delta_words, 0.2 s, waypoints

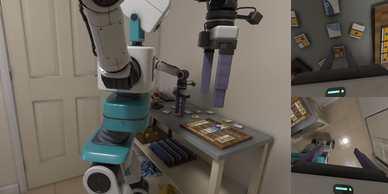R 178 114 475, 0 100 0, -9 0 -100, 128. L 245 414 1163, 0 100 0, 44 0 -90, 44. Base. Camera 433, 1 26 97, 100 -4 0

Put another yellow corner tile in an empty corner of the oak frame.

L up 8 close 6 B500500500
